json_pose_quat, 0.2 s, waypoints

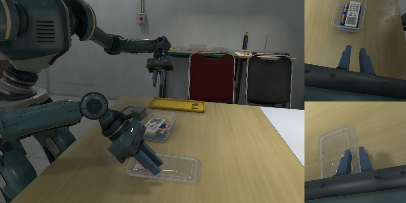R 551 -215 790, 67 22 -70, 12 -97 -19, 19. L 392 290 884, 15 -69 -70, -98 -3 -18, 20. Base. Camera 727 -807 1123, -30 92 -27, 95 32 4
{"right": {"position": [0.551, -0.215, 0.790], "rotation": [0.111, -0.923, -0.023, -0.368], "gripper": 0.019}, "left": {"position": [0.392, 0.290, 0.884], "rotation": [0.201, 0.639, -0.666, 0.328], "gripper": 0.020}, "base": [0.000, 0.000, 0.000]}

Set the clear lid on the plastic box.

{"left": {"position": [0.390, 0.294, 0.884], "rotation": [0.201, 0.639, -0.667, 0.327]}}
